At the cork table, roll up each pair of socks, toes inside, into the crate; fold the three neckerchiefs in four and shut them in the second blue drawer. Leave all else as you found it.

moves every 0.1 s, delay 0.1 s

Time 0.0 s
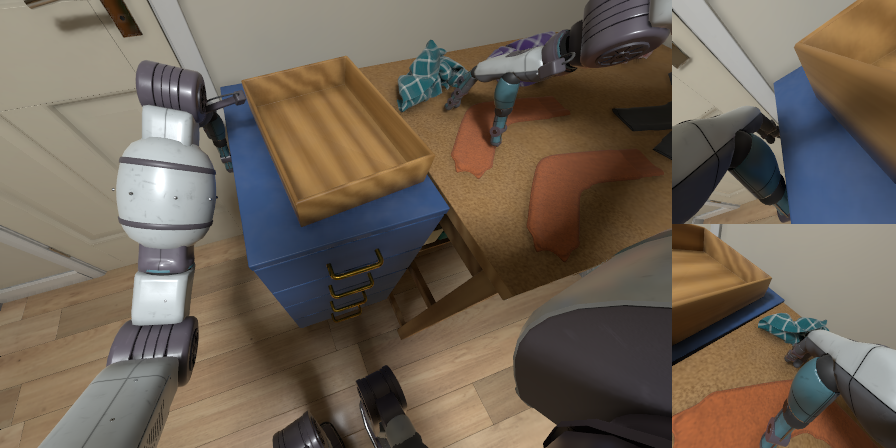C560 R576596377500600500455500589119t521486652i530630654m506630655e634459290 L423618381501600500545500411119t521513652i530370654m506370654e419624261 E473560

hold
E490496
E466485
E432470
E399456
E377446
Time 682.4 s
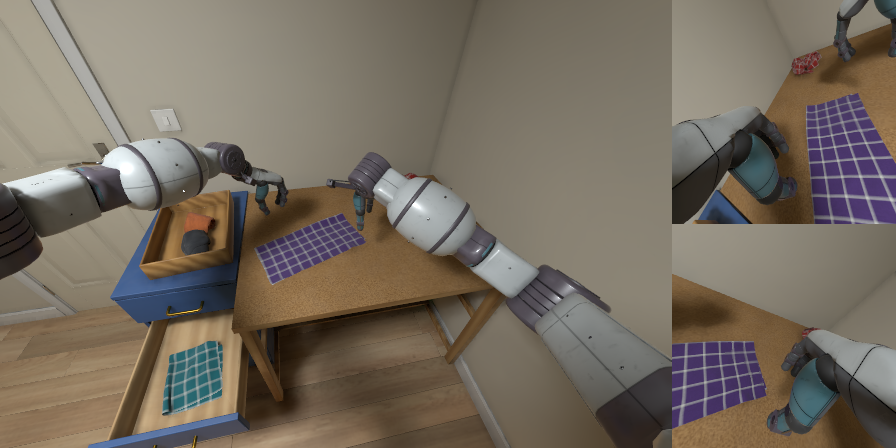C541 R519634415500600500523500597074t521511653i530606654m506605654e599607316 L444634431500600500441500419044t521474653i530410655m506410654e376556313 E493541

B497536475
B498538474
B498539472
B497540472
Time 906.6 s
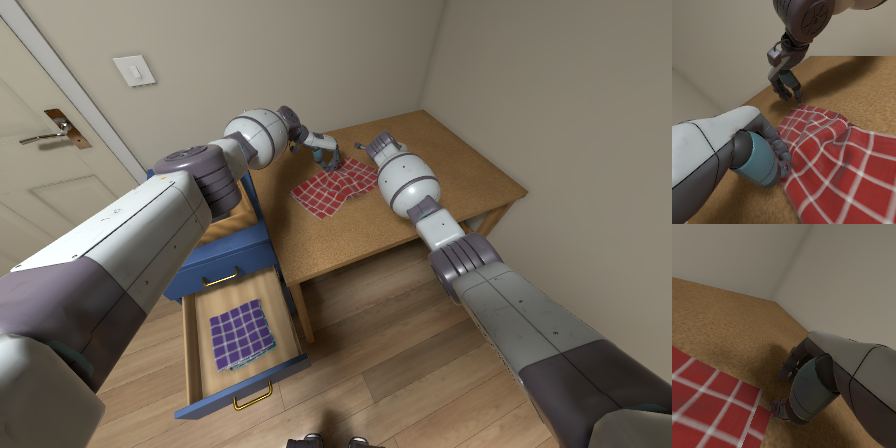C552 R554665454513598515563480575038t522529653i530587655m506587654e562613313 L493660452514599505407515466000t521447651i530431654m506434653e436579340 E503552

R494485491495504504500t500499500m500501500
R492488491495505504500
R491494489496505504500t500499500m500501500
R490498488497505503500t500499500
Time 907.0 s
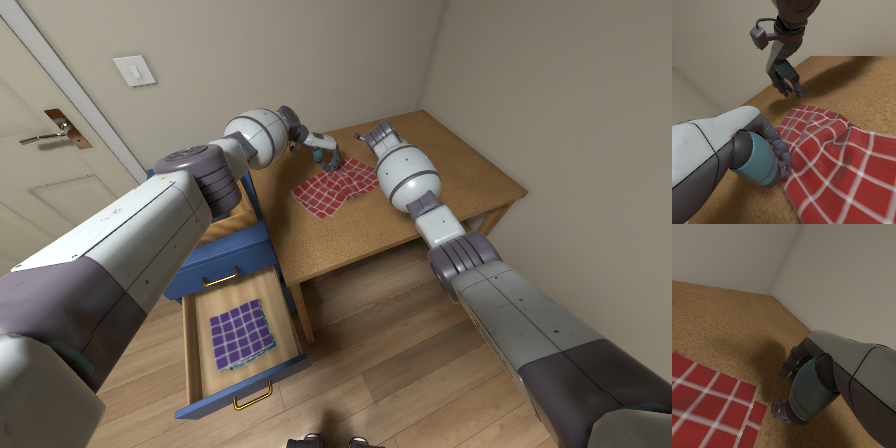C552 R552660450508599509568488572040t522528653i530588655m506588654e562613314 L493660452514599505407515466000t521447651i530431654m506434653e436579340 E503552

R489499487498505503500t500499500i500501500m500501500
R488498486498506503500t500499500
R488498485498506503500t500499500m500501500 L500500500
R486498485498506503500t500499500
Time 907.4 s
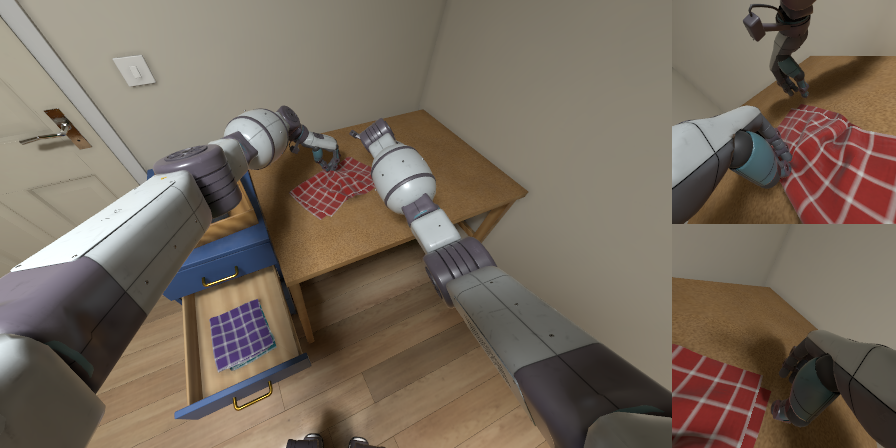C552 R547659445504600506574493567041t521527653i530589655m506589654e559615312 L493660452514599505407515466000t521447651i530431654m506434653e436579340 E503552

R485499484497505503500t500499500i500501500m500501500
R484499484497505503500t500499500
R485499485498505503500t500499500
R484500485498506503500
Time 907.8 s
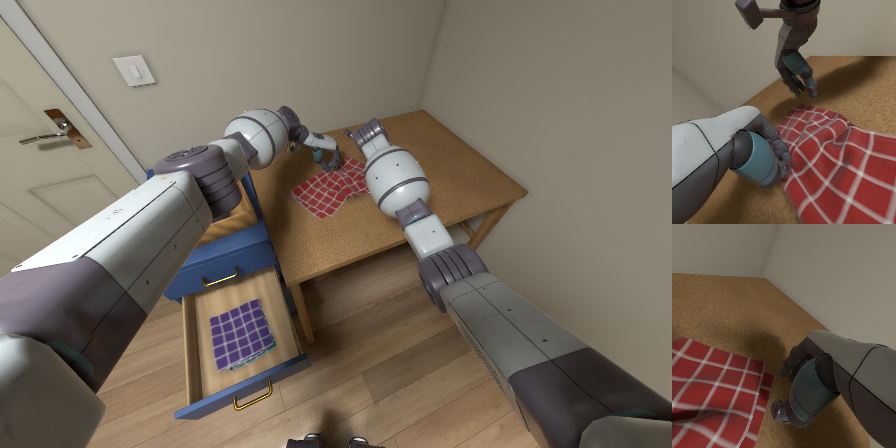C552 R541659438500600503579498561043t521527653i530590655m506590654e556618310 L493660452514599505407515466000t521447651i530431654m506434653e436579340 E503552

R484500485497506503500t500499500i500501500m500501500
R483499486497505503500t500499500e492502499
R483499488498505503500t500499500
R484500489498505503500t500499500
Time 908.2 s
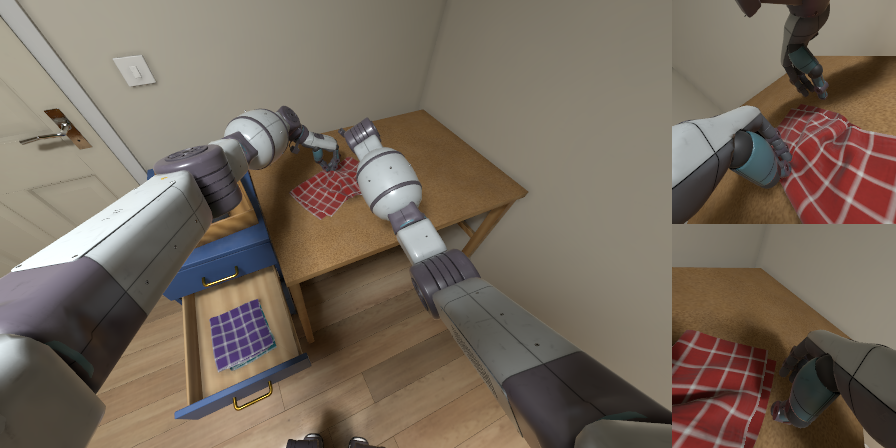C552 R534658432495600501583503555045t521526653i530591655m506591655e553620309 L493660452514599505407515466000t521447651i530431654m506434653e436579340 E503552

R483501489498505503500
R483501490498505503500
R482503490498505502500e494499501
R484504491498505502500e500497503
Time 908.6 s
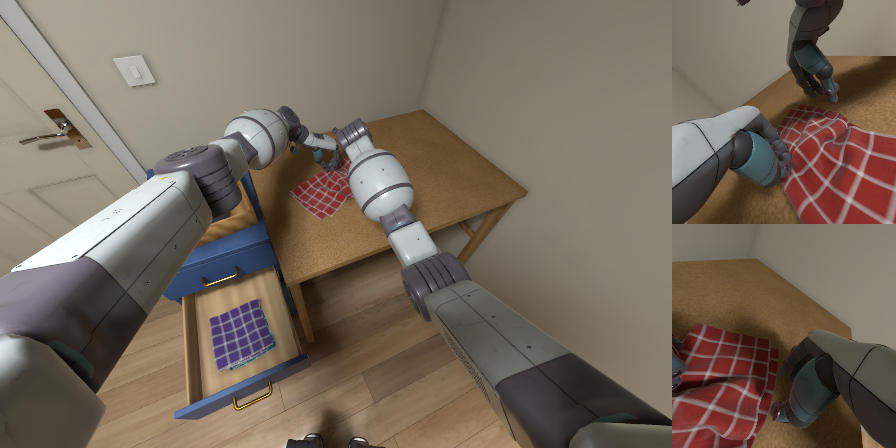C552 R527659428491600499587508549045t521525653i530591655m506591655e548622308 L493660452514599505407515466000t521447651i530431654m506434653e436579340 E503552

R484506491498505502500e499498502
R484507491498505503500e498498501
R483508492499504502500e499498502
R484508492499504502500e497498501
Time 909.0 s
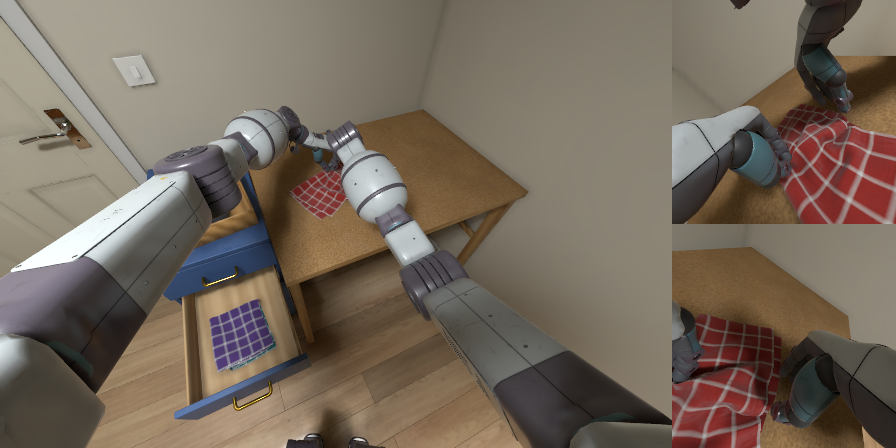C552 R520661424488599498590512542045t521525653i530591655m506591655e548621308 L493660452514599505407515466000t521447651i530431654m506434653e436580340 E503552

R484510492499504502500e497499501
R486508494499504502500e498498502
R491505496499503502500e501497503
R495502498
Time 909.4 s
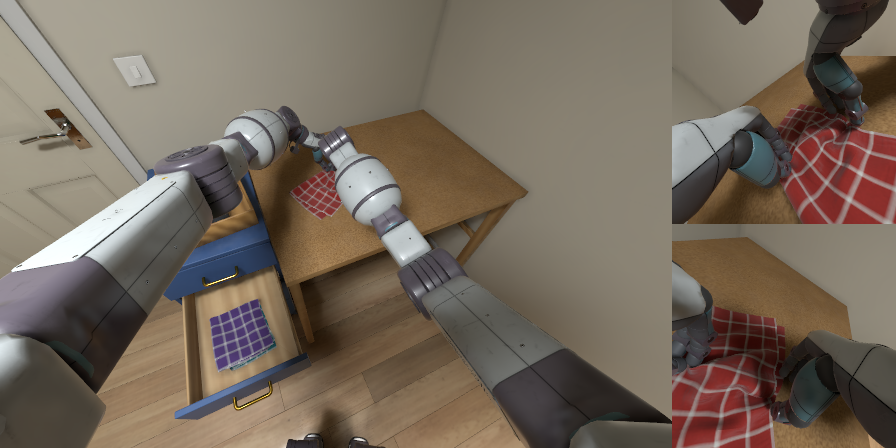C552 R514665421486599497592514537045t521525653i530591655m506591655e547620309 L493660452514599505407515466000t521447651i530431654m506434653e436579340 E503552

hold
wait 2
R500500500
hold
R501502500
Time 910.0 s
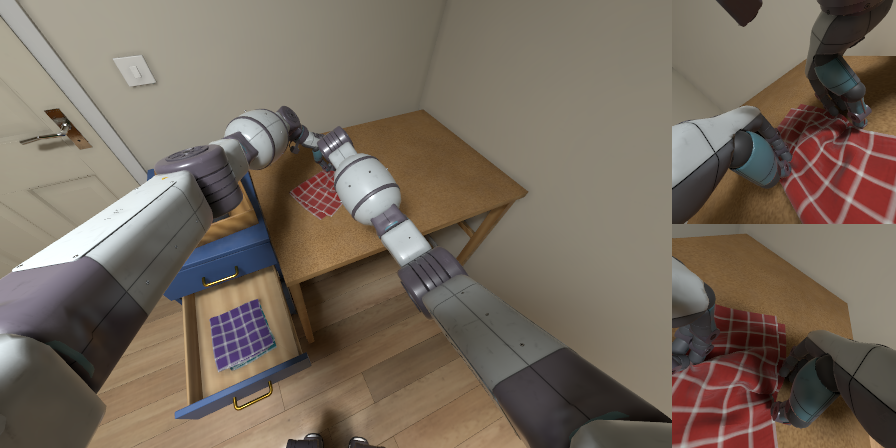C552 R513665421484599497592516536045t521525653i530591655m506591655e547620309 L493660452514599505407515466000t521447651i530431654m506434653e436579340 E503552

R501504500
R501506499
R501505499
R501503500
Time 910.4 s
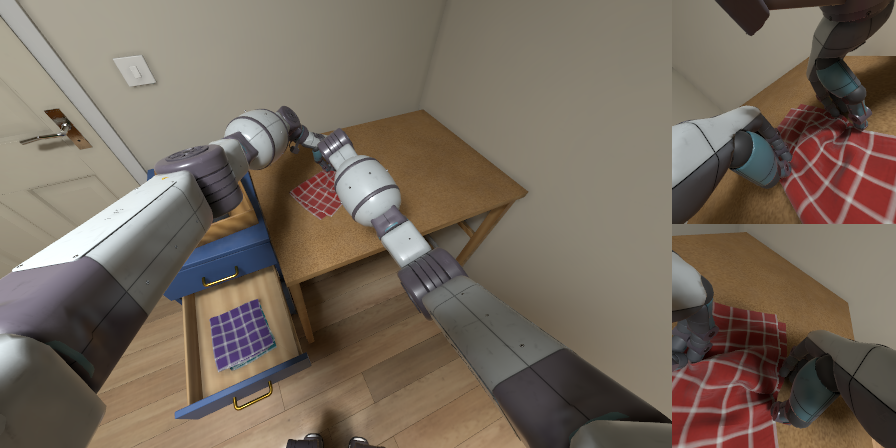C552 R513667421484599497592516536045t521525653i530591655m506591655e547620309 L493660452514599505407515466000t521447651i530431654m506434653e436579340 E503552

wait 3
R499501500
hold
R500502500i500501500
R500502500
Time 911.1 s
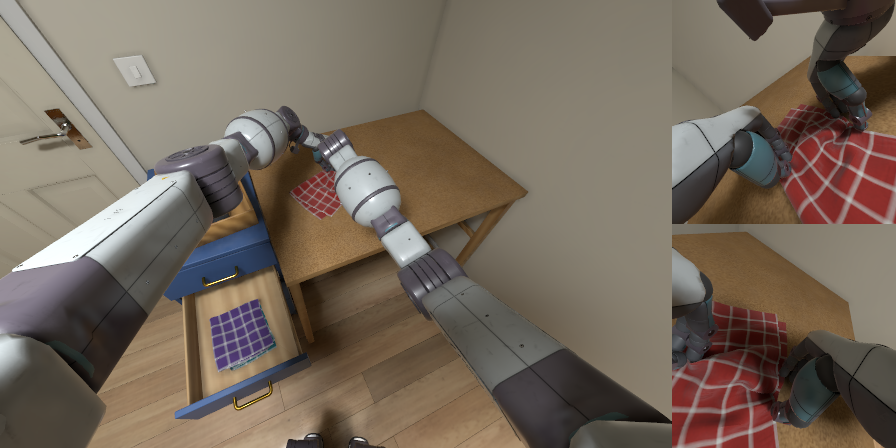C552 R513667421485599497592515536045t521525653i530591654m506591655e547621309 L493660452514599505407515466000t521447651i530431654m506434653e436579340 E503552

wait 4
R501502500
R504502501
R506502502
R507502502i500502501
